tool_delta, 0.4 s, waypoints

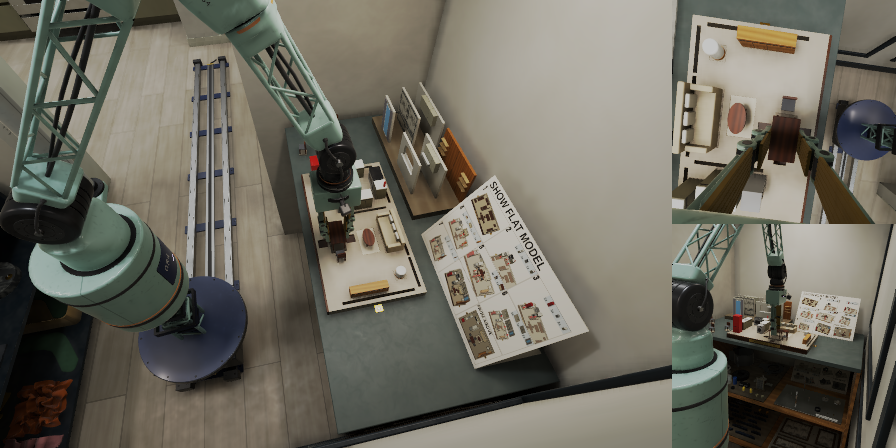R -7 865 522, 1 100 -4, -98 0 -20, 46. Base. Camera 949, -1 84 54, 100 1 0

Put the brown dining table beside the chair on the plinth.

R500500505501498500492 B500500500
